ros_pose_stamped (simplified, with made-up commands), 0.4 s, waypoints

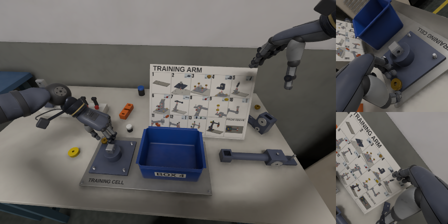R 490 -260 331, 0 0 -100, 94 34 0, 96, tips 15 -12 123, 21 106 124, 4 106 125, -13 107 122, -28 104 102. L 454 274 50, -1 1 -100, 15 99 1, 35, tips 14 -21 124, 24 -72 125, 7 -72 125, -10 -40 66, -21 -39 59. Base. Head 2 44. Camera 132 3 524, 72 3 -70, 4 -100 0
right_pose: {position: {x: 0.4900, y: -0.2600, z: 0.3314}, orientation: {x: 0.573, y: 0.820, z: -0.001, w: 0.002}}
right_gripper: {position: 0.0960}
right_thumb: {thumb_x: 0.0150, thumb_y: -0.0121, thumb_z: 0.1231}
right_index: {index_x: 0.0211, index_y: 0.1057, index_z: 0.1242}
right_middle: {middle_x: 0.0040, middle_y: 0.1064, middle_z: 0.1253}
right_ring: {ring_x: -0.0125, ring_y: 0.1068, ring_z: 0.1216}
right_little: {little_x: -0.0282, little_y: 0.1044, little_z: 0.1022}
left_pose: {position: {x: 0.4541, y: 0.2737, z: 0.0497}, orientation: {x: -0.076, y: -0.997, z: -0.003, w: 0.005}}
left_gripper: {position: 0.0355}
left_thumb: {thumb_x: 0.0145, thumb_y: -0.0214, thumb_z: 0.1242}
left_index: {index_x: 0.0238, index_y: -0.0718, index_z: 0.1251}
left_middle: {middle_x: 0.0065, middle_y: -0.0719, middle_z: 0.1248}
left_ring: {ring_x: -0.0103, ring_y: -0.0402, ring_z: 0.0656}
left_little: {little_x: -0.0214, little_y: -0.0391, little_z: 0.0593}
base: {forward: 0.0000, left: 0.0000, turn_left: 0.000}
head: {pan: 0.037, tilt: 0.773}

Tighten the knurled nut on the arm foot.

right_pose: {position: {x: 0.4906, y: -0.2605, z: 0.3312}, orientation: {x: 0.571, y: 0.821, z: 0.000, w: 0.007}}
right_thumb: {thumb_x: 0.0149, thumb_y: -0.0120, thumb_z: 0.1231}
right_index: {index_x: 0.0211, index_y: 0.1056, index_z: 0.1243}
right_middle: {middle_x: 0.0039, middle_y: 0.1063, middle_z: 0.1253}
right_ring: {ring_x: -0.0126, ring_y: 0.1067, ring_z: 0.1216}
right_little: {little_x: -0.0282, little_y: 0.1043, little_z: 0.1022}
left_pose: {position: {x: 0.4541, y: 0.2737, z: 0.0397}, orientation: {x: 0.281, y: -0.960, z: -0.003, w: 0.002}}
left_thumb: {thumb_x: 0.0147, thumb_y: -0.0211, thumb_z: 0.1242}
left_index: {index_x: 0.0237, index_y: -0.0719, index_z: 0.1251}
left_middle: {middle_x: 0.0065, middle_y: -0.0720, middle_z: 0.1247}
left_ring: {ring_x: -0.0104, ring_y: -0.0402, ring_z: 0.0653}
left_little: {little_x: -0.0210, little_y: -0.0392, little_z: 0.0593}
base: {forward: 0.0000, left: 0.0000, turn_left: -0.001}
